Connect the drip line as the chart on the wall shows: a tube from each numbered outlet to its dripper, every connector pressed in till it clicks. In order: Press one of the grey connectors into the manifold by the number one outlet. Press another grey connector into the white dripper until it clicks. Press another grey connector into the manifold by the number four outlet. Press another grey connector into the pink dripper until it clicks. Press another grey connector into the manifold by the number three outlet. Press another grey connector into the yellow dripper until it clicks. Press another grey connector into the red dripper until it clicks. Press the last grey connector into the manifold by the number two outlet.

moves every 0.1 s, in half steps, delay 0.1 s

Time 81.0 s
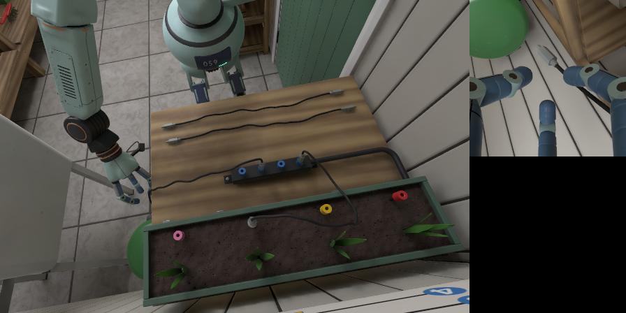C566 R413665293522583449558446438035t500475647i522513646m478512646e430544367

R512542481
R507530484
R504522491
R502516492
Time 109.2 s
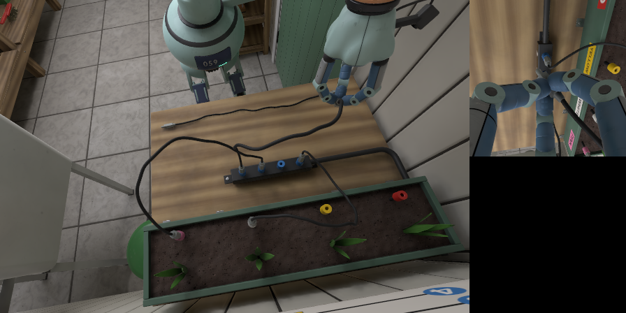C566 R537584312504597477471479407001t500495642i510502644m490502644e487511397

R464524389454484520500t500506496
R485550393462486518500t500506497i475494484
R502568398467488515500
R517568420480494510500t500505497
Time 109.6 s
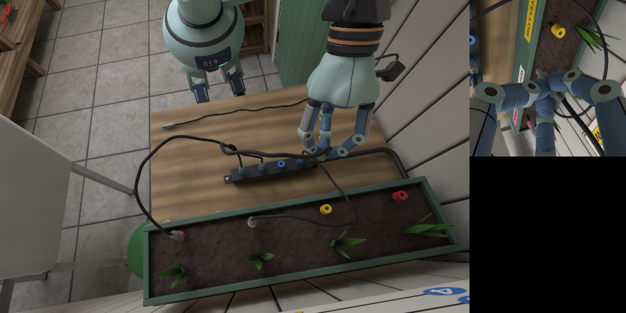C566 R529588287495584447487446417002t500495642i510502644m490502644e488515392

R525562441i475495484m525494484
R523548461t500505497i476496485m524495485
R516536476t500504498
R510520489i476495484m525495484
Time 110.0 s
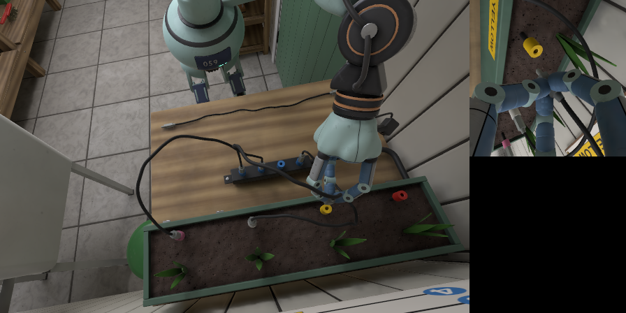C566 R533601273493580440492439421002t500495642i510503644m490502645e494526382

hold
Ri476495485
Ri476496485m524495485
R500500500499500498500t500503498
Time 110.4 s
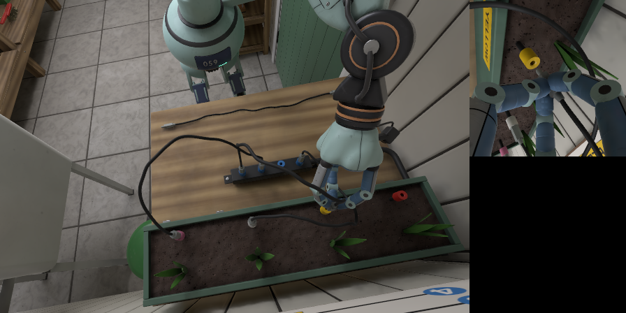C566 R535604272493579439492439421002t500495643i510503644m490502645e496528381

Rt500508495i471492478m530492478
Rt500509494i469491476m531491476
hold
Rt500509495
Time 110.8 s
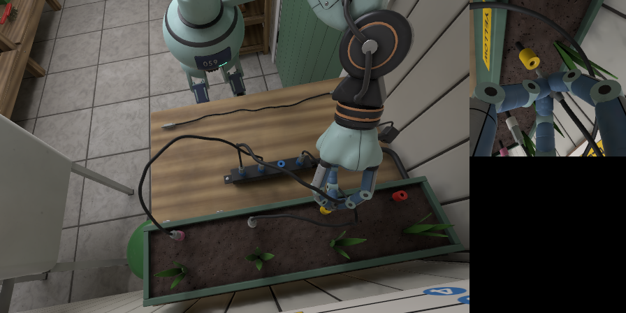C566 R535604272494579439491439421001t500495642i510502644m490502644e495528381

Rm532491475
hold
Rt500508495i468491475
R500502500498500501500
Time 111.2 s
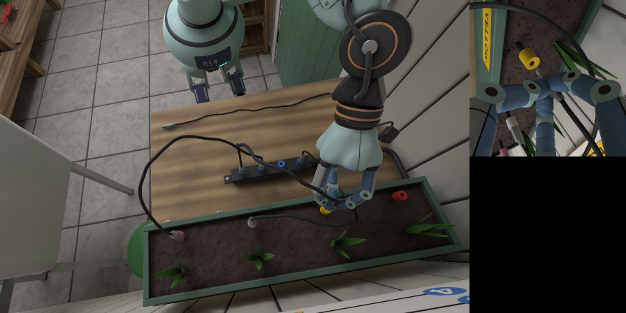C566 R535604272494579439491439421001t500495642i510503644m490502644e495528381

R502504503497500502500
R503506505494500501500
R502508503494500501500t500507496
R502510503496500500500
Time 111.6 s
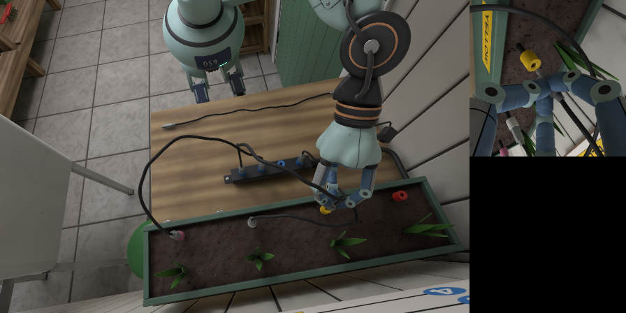C566 R535604272493577436492436424001t500495642i510503644m490502644e496527381

R501512502
R500512500m533491474
R500512500
R500512500
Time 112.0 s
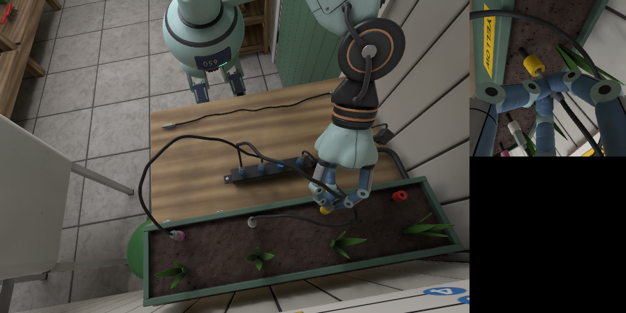C566 R535607273493576435492435425001t500495642i510503644m490502644e496528381

R500514500m532492475
R500516500t500506497i468492476
R500518500501500502500i469492477m532492476
R500522500m532491475
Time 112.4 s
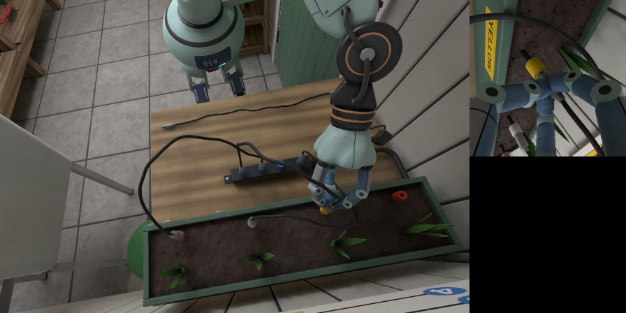C566 R535608273493575435492434425001t500496642i510504644m490503645e496528381

R500524500i469491476m532491476
R499522498
R501500497t500504497
R501500497t500504498
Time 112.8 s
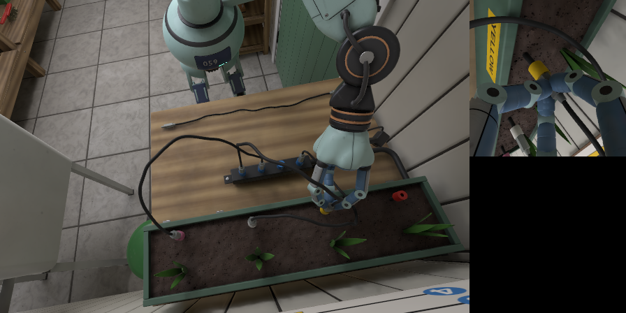C566 R535609273493575435492434425001t500497642i510504644m490504645e497529381

Ri467490474m532491475
R500502500t500504498m533491474
hold
Ri468491476m532491475
hold
R500500500i468491475
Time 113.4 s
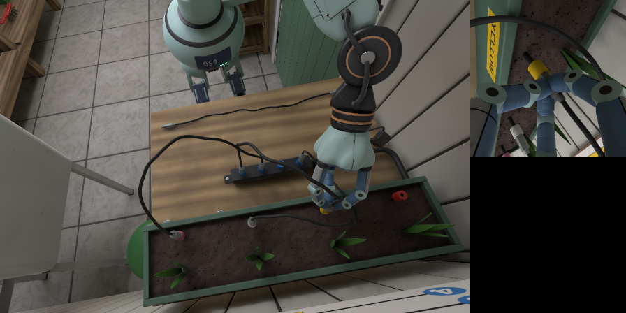C566 R535609273492576435492435425001t500496642i510504644m490503645e496529381

R500498500t500503498
Rm533491474
Ri467491474
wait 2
R498496501t500502499i478491485m522492485
R499494503t500501500i494499497m506499497
R501492506t500499500i501501500m499501500
R502488511t500497500i503503500m497503500
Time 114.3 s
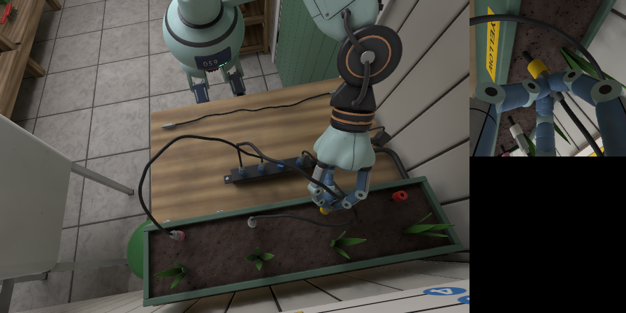C566 R535609273492576435492435424002t500495643i511503644m489502645e496528381

R499476517t500492500i506505500m494505500
R494466525t500484502i510507501m490508501
R489450539t500485503i509507502m491507502
R486440559502500499500t500489503m494506502
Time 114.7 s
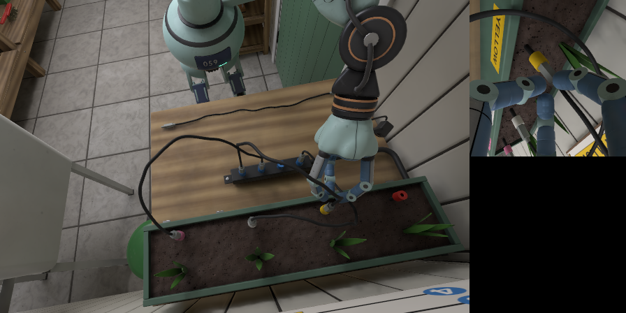C566 R535604276493576435492435425016t500487643i516507644m484507645e495524384

R487436584508506493500t500494502i503503501m497503501
R488442605517514485500
R491458615532526472500t500498501
R495476617544534460500
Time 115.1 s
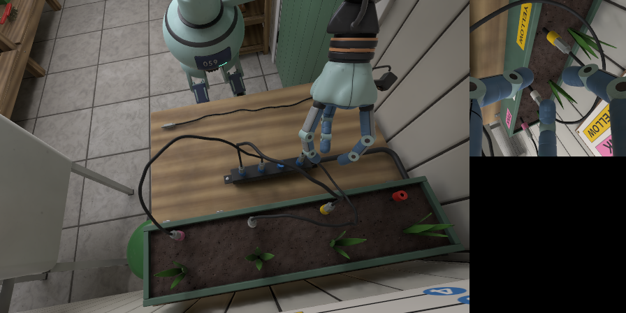C566 R532591294494579439485439422034t500475646i522512646m478512646e487511398

R501492611550538454500
R504506605551540453500
R509518597553540452500
R514528590551540453500
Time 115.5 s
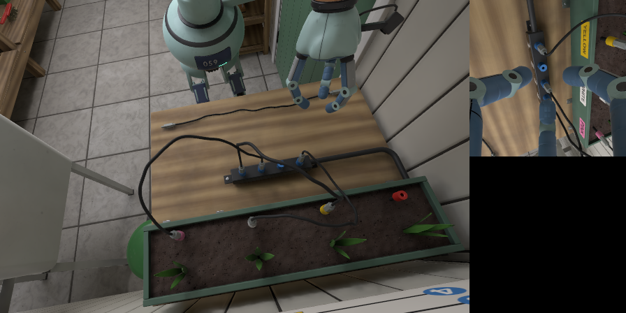C566 R531589319510594468449477417035t500474647i522512646m478513647e479503407

R518536585551540453500
R520546584552540450500
R524556579550540451500
R530566573550538454500
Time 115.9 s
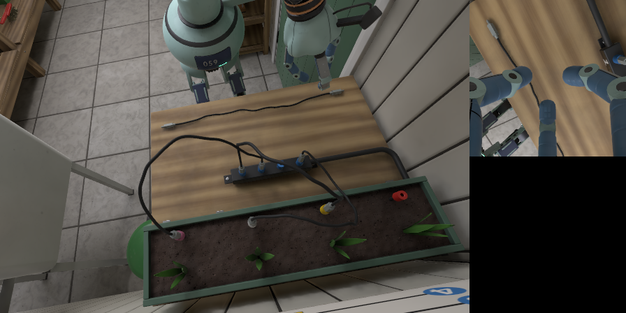C566 R536596339538592497427528437035t500474647i522512646m478513647e475501410

R536582569550540451500
R539592561547538454500
R536592544535530465500
R531582528522520478500
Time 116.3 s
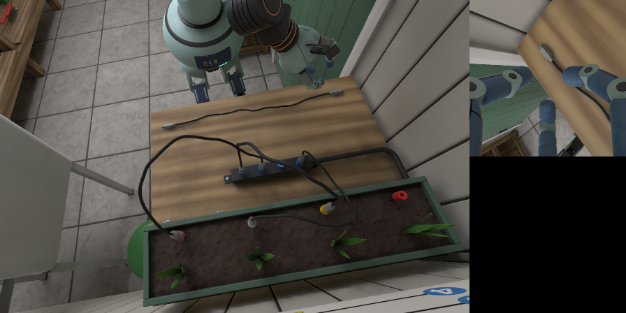C566 R544612355568573512431568476035t500474647i522512646m478513647e476505403

R525562518
R517544509
R508522502502500499500
hold
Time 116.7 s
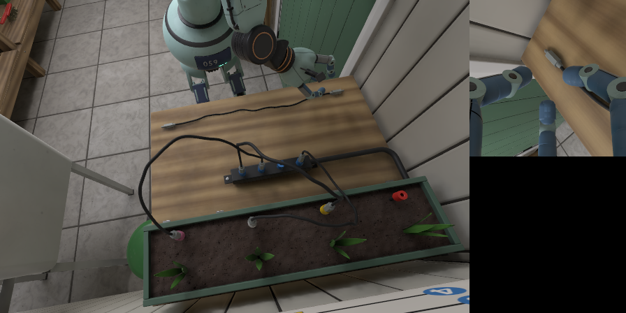C566 R549626360575564513437576488035t500474647i522512646m478513647e482512393

hold
R514512503
R527524507
R535530507
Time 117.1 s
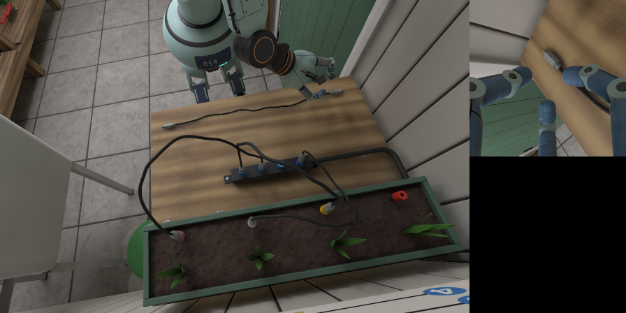C566 R551628360576564513437577489035t500474647i522512646m478513647e483513391

R537532508
R536534509
R532532507
R526524505
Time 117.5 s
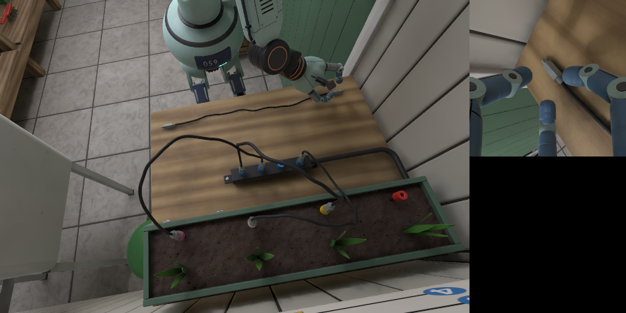C566 R558635362575564514437577489035t500474647i522512646m478513647e489518388

R518516503
R510510501
R504506500
R503502501
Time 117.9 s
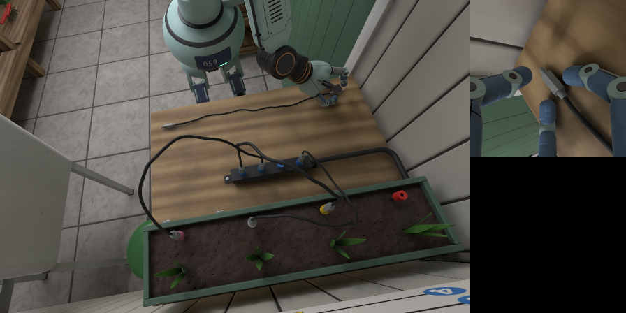C566 R563639363576564513437577489035t500474647i522512646m478512646e492521386

Ri500501501
Rm500502501
R500502500i501502501
Rt500506500i495498501m505499501
R502508499t500513500i489495500m511495500
R502512499t500513500i489495500m511495500
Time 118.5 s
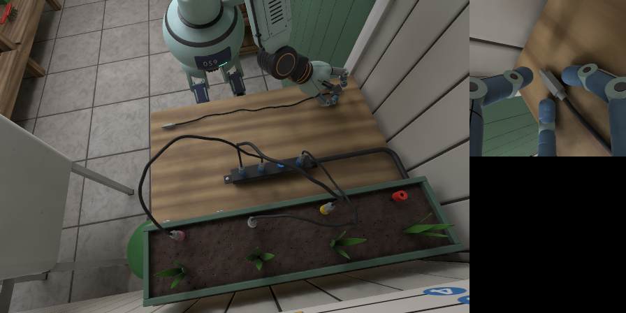C566 R563639363576564513437577489030t500477647i521511647m480511647e492521386

R501510502t500504498i495499498m505498498
R501506502t500510494i486494492m514494492
Rt500516490i477489485m523489485
Rt500521488i471486480m528486480
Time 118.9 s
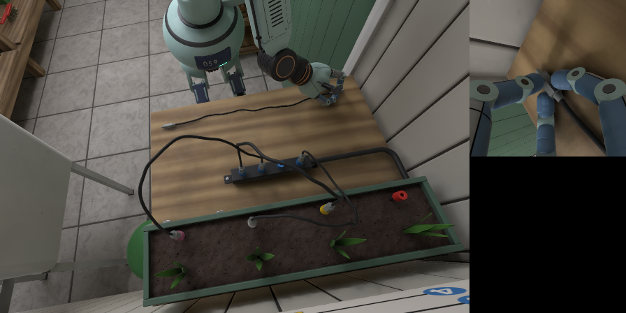C566 R563641363576564513437577489008t500490643i513504645m488504645e493522385

Ri472488480m528488480
R500502500i473490480m527490480
hold
hold
R501484497
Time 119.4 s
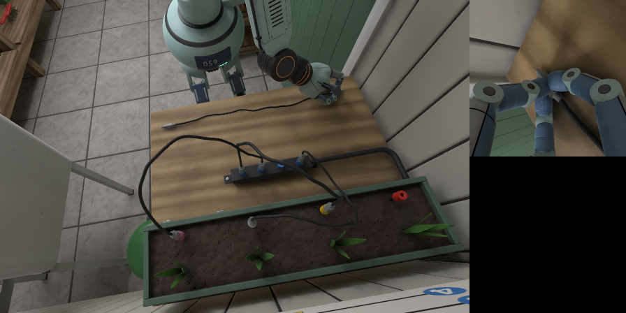C566 R563641363576564513437577489002t500494642i511501644m490501644e493523385

R500462496498498501500i472491480
R501440490493494504500i473489480m527489480
R503424482487488510500
R505414469478478518500
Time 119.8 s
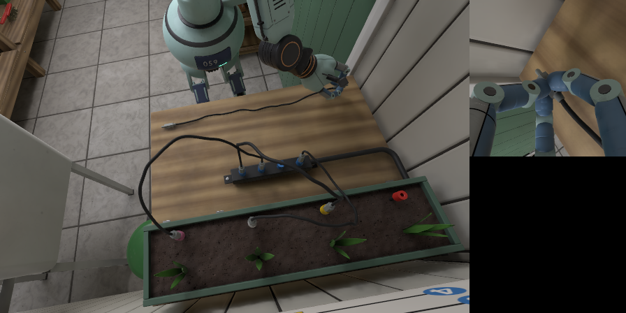C566 R563631361574566513436575484002t500495641i511502644m489502644e490518389

R506410455468470524500
R507420445463468524500
R508430439461466525500
R507444438463466527500
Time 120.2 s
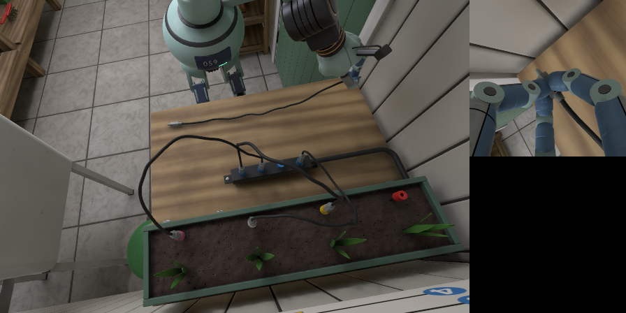C566 R564613351559580510432556453001t500495641i511502644m490502644e486510398

R506452436463466527500
R506456436461466528500i474489481m526489481
R507462438463466527500
R508466435460466526500
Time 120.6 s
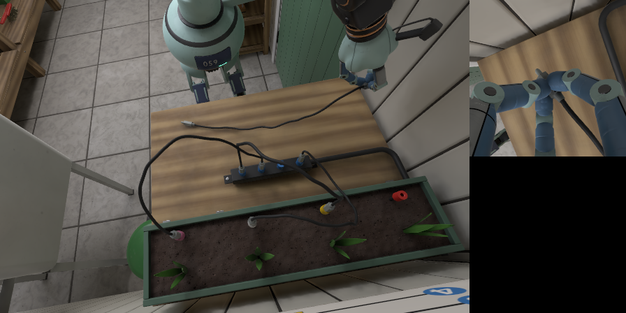C566 R565603336541591498440525424001t500495641i511502644m490502644e489510399

R507472433460466526500
R508476432461466525500t500512492i474490481m526490481
R507480430463466527500
R508484428460466526500
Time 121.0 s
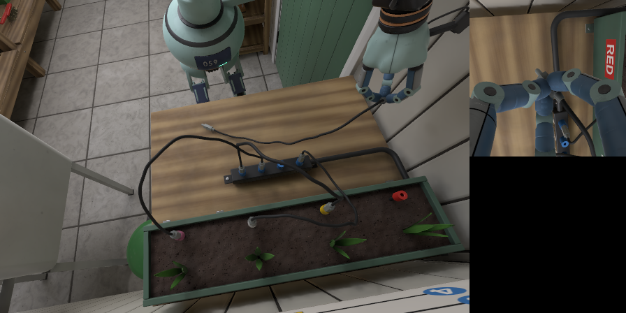C566 R567596321525594479460490409001t500495641i511502644m490502644e494514396

R507488426461468525500
R507492421461468525500
R507498414460466526500
R509508406460464526500
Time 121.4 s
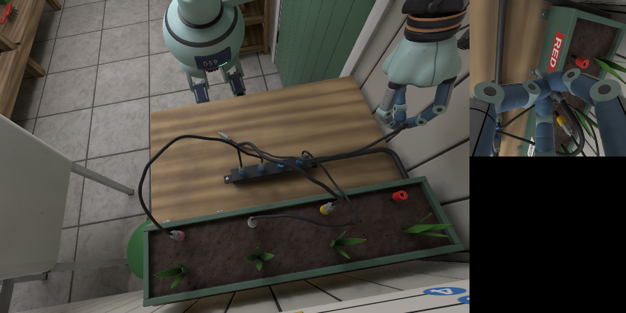C566 R568593303515589457488459410001t500495641i511502644m489502644e500520393

R508520404461466525500
R508532416474476518500
R507538433485488509500
R503540454491494505500
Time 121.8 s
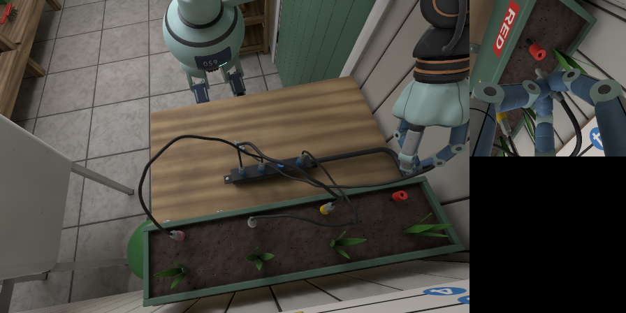C566 R570598283513580441514440421001t500495641i511502644m489502644e505530386

R501534474
R500520488
hold
hold
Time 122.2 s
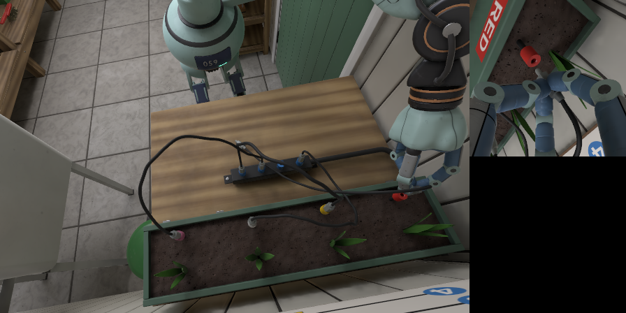C566 R571603278513578439516438423001t500495641i511502644m490502644e508537381

hold
hold
R501504502496500500500
R504506502493500500500
R504506502493500500500
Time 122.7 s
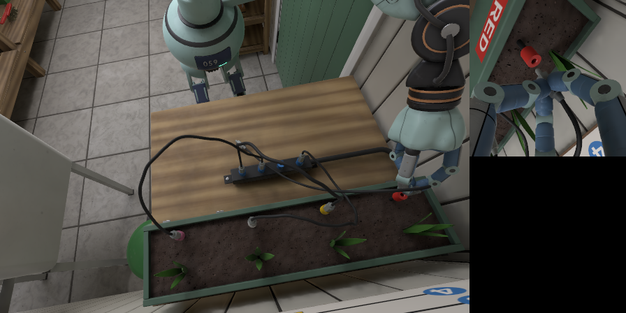C566 R571604278513578438516437424001t500495641i511502644m490502644e508536381

R504508502493500500500
R501508502
R501508502496500500500
R500510500
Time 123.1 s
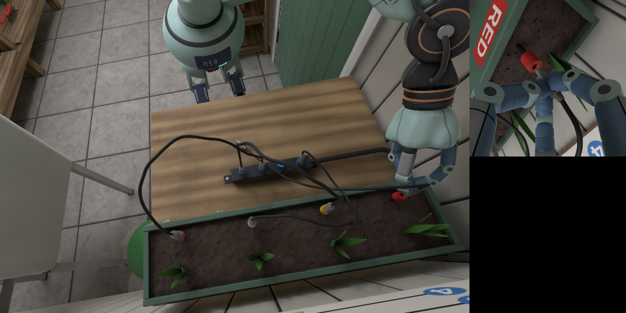C566 R571605279513575435516433427001t500495641i511502644m490502644e508535382

R500510500
R500510500
R500512500
R500514500
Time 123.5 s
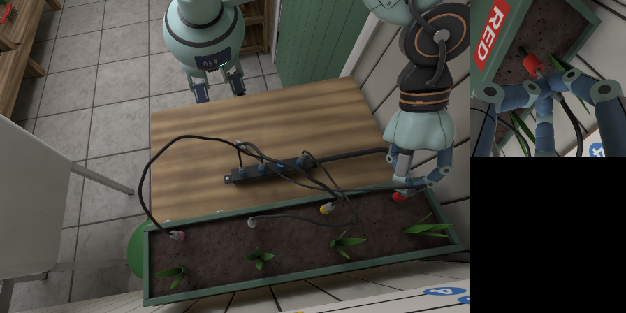C566 R571607279513574433516432428001t500495641i511502644m489502644e508536382

R500516500
R500518500
R500522500
R500524500t500510494i475489482m525489482
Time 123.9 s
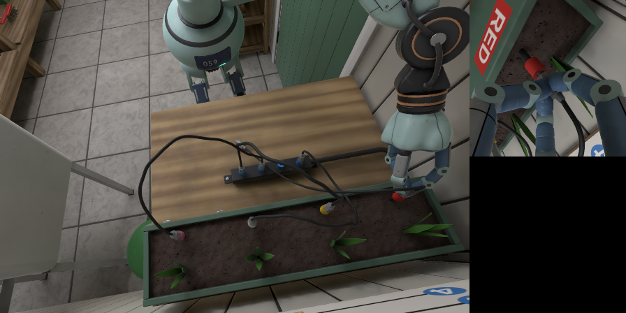C566 R571608279513573433516432429001t500496641i511503644m490502644e508536382

R500526500
R502502499500500500500
R502500499503500501500
hold
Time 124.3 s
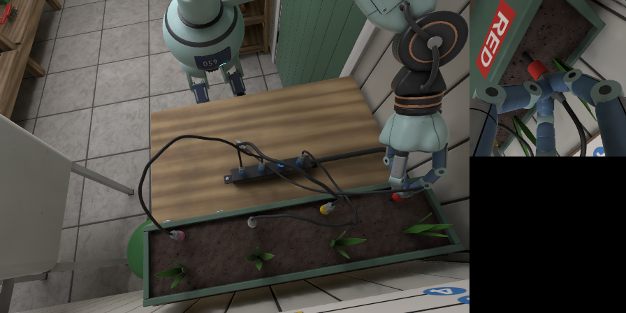C566 R571609279513573433516431429001t500497641i510503644m490503644e508536382

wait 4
R500500500t500509494i476490483m524490483
R500498500i477490484m523490484
Rt500508494
hold
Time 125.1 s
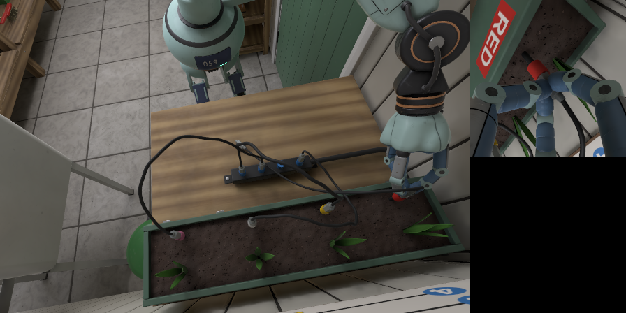C566 R571609279513574434516432428001t500496641i510503644m490502644e508536382

hold
R499498503t500505497i488495493m512495493
R500496504t500501500i500501500m500501500
R500492507t500498500i502501500m498501500
R497488511t500496500i504502500m497502500
R497480518t500488502i509506501m491507501
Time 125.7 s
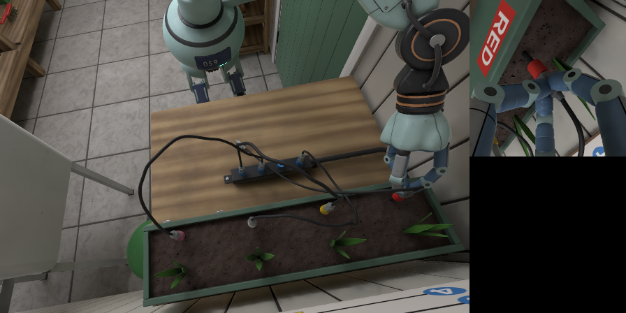C566 R571608279513574434516432428003t500495642i511503645m488503645e508535382

R493470527t500485504i509508502m491508502
R483462545t500486504i508508502m492508502
R471456561504500502500t500491503
R457456579514498508500t500494501
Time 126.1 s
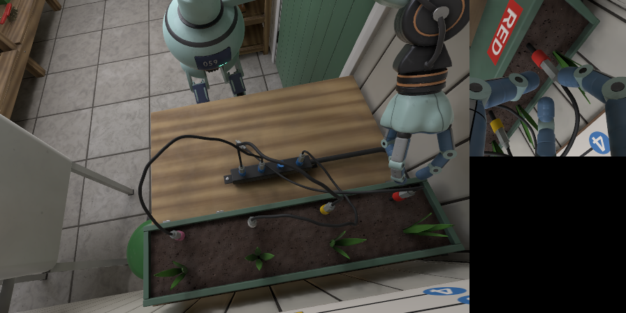C566 R569602286513573434516432428027t500480645i520510646m480510646e505528387

R443462592526496517500t500497501i501502500m499502500
R431474595538492524500m499501500
R423488590545490529500
R415502581551490530500
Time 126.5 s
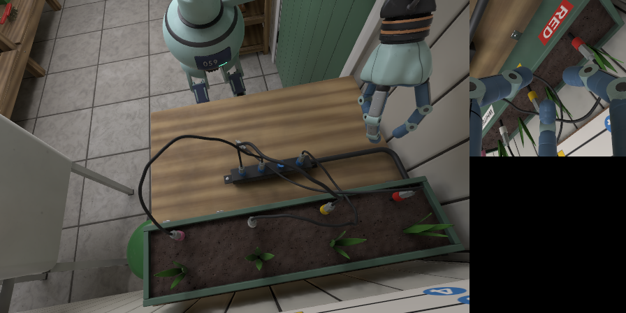C566 R557594305507584447526447419035t500475647i522513646m478513647e495514397

R407512574554490533500
R401526561555490534500t500499500
R398536547557490533500
R396548529555488534500
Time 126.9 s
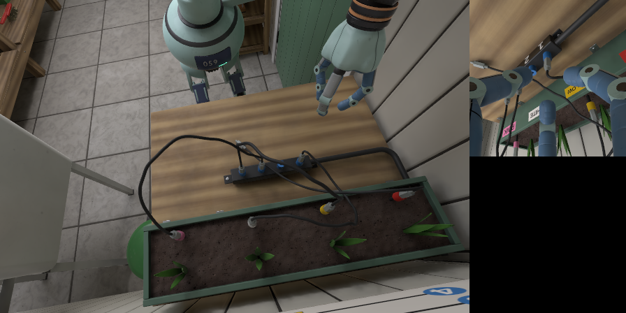C566 R536597322487597481540487409035t500474647i522513646m478513647e491512398

R394560514554488533500
R399570495552490532500
R407576481545492529500
R426574470534494522500
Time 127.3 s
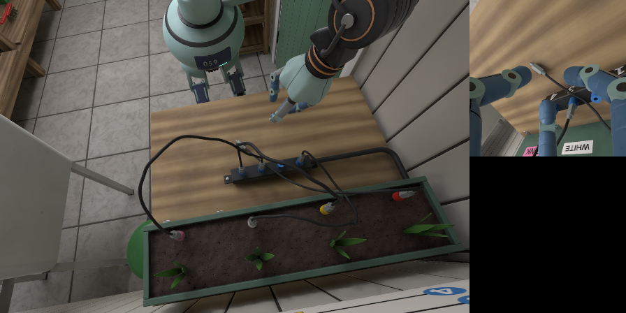C566 R513609326465592516545532417036t500474647i522513646m478513647e492522385

R447562466523496514500
R466548471512496509500
R482532478
R491516489
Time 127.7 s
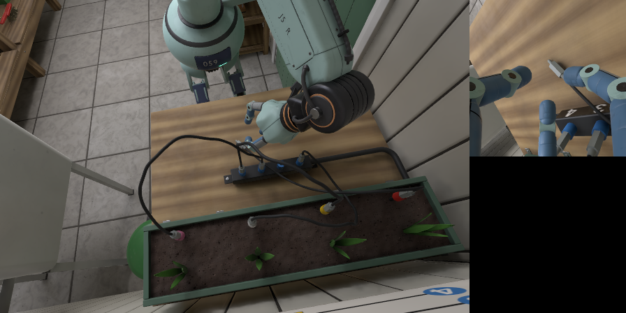C566 R500622320453583531543552426036t500474647i522513646m478513647e494538372

R498504497498500501500
hold
hold
R492512502t500501500m501500500
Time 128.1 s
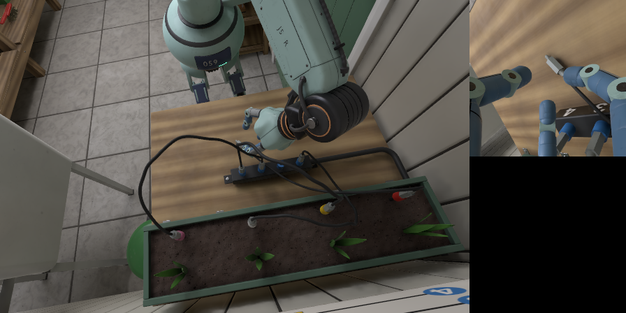C566 R499624318453582531543552426036t500474647i522513646m478513647e494540371

R486526504501500502500t500505498i495497498m506497498
R481534504502502503500t500501500i500499500m501500500
R481538504502502503500t500505499i494496498m506496498
R482536506502500503500t500498501i502501501m499501501
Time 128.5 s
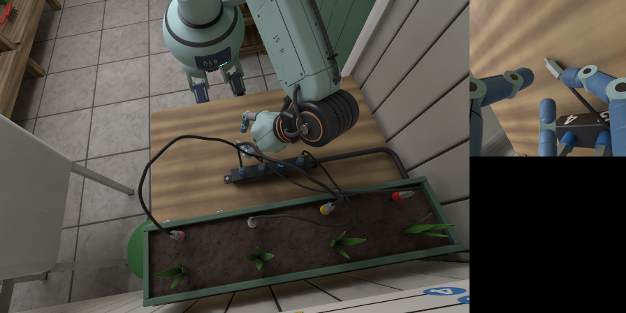C566 R497629319452582532542553427030t500477646i520512645m481511646e494541370

R484534505t500503499i496498499m505497499
R489526504501500502500t500498500i502501501m497502501
R492518502t500499501
R496510500t500498501
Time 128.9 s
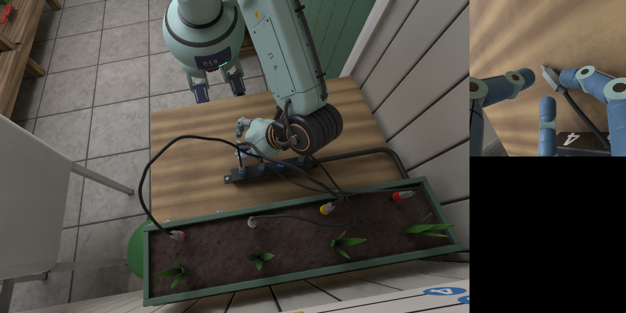C566 R493636320450580533541555427026t500478646i519511645m483510646e493544368

R498506501
R498504501
hold
hold
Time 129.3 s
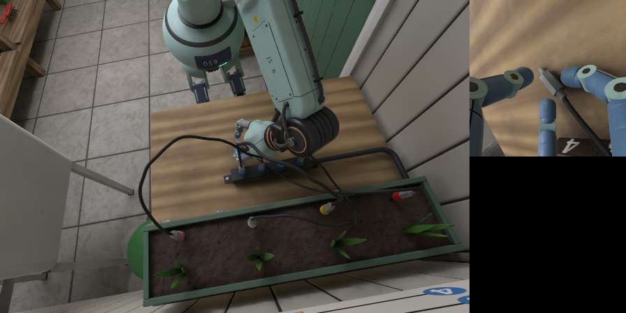C566 R493638320450580533541555427032t500476647i520512646m479512646e493544368

hold
R500502500501502502500t500505500i497498500m504498500
R500506500
R500506500t500505500i496498500m504498500
R498504501t500505500i497499501m504497500
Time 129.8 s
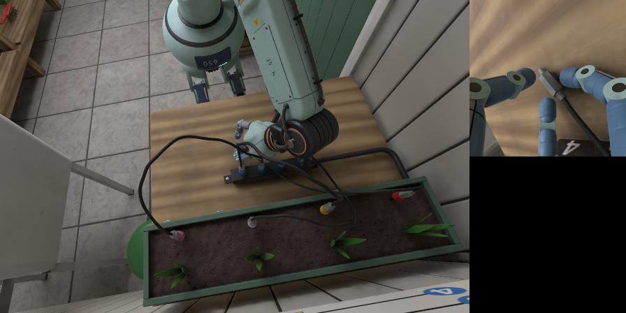C566 R493638320450580534540556427026t500479647i518510646m481511646e493545367

Rt500505500i497499501m504497500
R500502500t500505500i497499501m504497500
Rt500505500i496498500m504498500
Rt500505500i495498500m504498500
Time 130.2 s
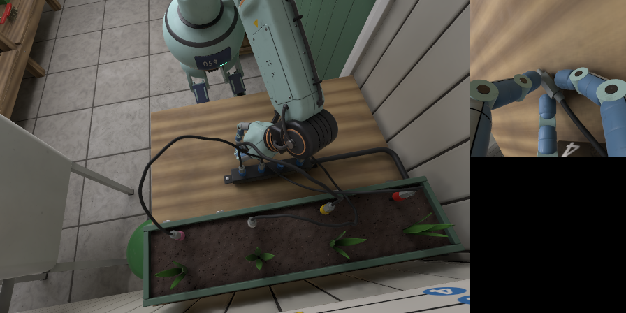C566 R493639320450580534540556427016t500485647i515508647m486508647e493545367

Rt500502498i496499498m504498498
Rt500509495i487494492m514493492
Rt500517489i477488483m524487483
Rt500520487i472485479m529484478
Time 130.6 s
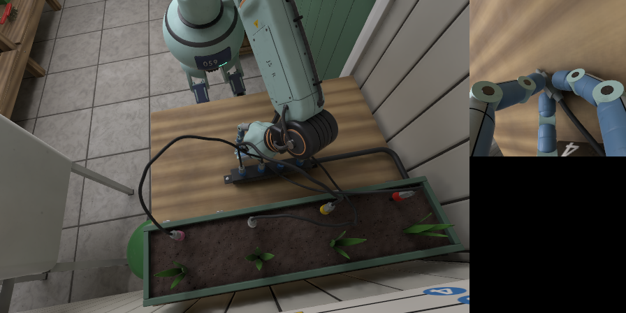C566 R493639320450580534540556427010t500489645i512506646m487507647e493545367

Rt500519488i472486479m529485478
hold
hold
Ri471487479
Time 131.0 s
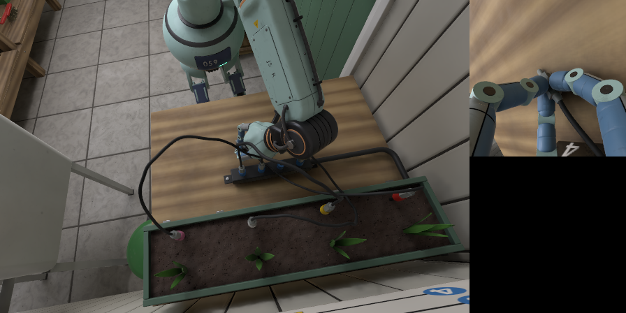C566 R493639320450580534540556427006t500492644i512504645m489505645e493545367

R503492501m528487478
R505474501
R508458505496496493500
R510448506490488480500
